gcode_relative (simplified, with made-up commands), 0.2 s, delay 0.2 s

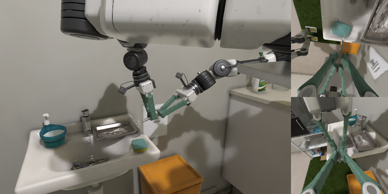R 598 259 942, 0 86 -50, 100 0 0, 5. L 597 304 938, 0 -26 -97, 100 0 0, 14. Camera -89 581 1236, 90 -33 -28, -35 -94 -2

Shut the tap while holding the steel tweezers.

T1 G91 G1 X0.0 Y0.0 Z0.0 A0.0 B0.0 C0.0 S0.0
T2 G91 G1 X-0.7 Y2.3 Z4.8 A0.0 B0.0 C0.0 S25.0
